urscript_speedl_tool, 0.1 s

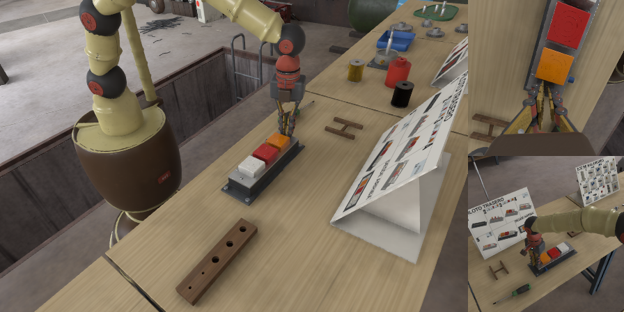R 115 564 765, 0 100 -1, -95 1 33, 8. Base. Camera 628, -5 65 76, 100 8 0

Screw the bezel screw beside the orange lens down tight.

speedl(in_tool([-0.003, -0.004, 0.000, 0.00, 0.01, 0.87]), a=5)
rq_move(255)
set_base([0.000, 0.000, 0.00])
